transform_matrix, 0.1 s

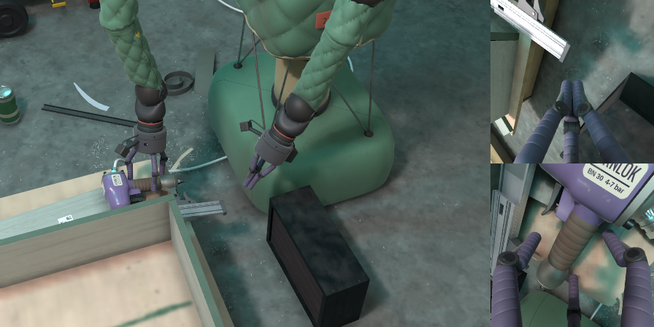R 180 -512 37, 35 -20 -92, -50 -87 0, 83. L 300 -283 65, 11 -57 -82, -79 45 -41, 2. Camera 1400 -765 1501, -61 26 -75, 36 93 3
right matrix: 0.794 -0.499 0.346 0.180 -0.459 -0.867 -0.195 -0.512 0.397 -0.004 -0.918 0.037; gripper: 0.083
left matrix: -0.604 -0.790 0.106 0.300 -0.690 0.452 -0.566 -0.283 0.399 -0.414 -0.818 0.065; gripper: 0.002

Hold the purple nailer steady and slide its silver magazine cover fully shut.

right matrix: 0.795 -0.499 0.346 0.182 -0.459 -0.867 -0.196 -0.513 0.398 -0.003 -0.917 0.033
left gripper: 0.000
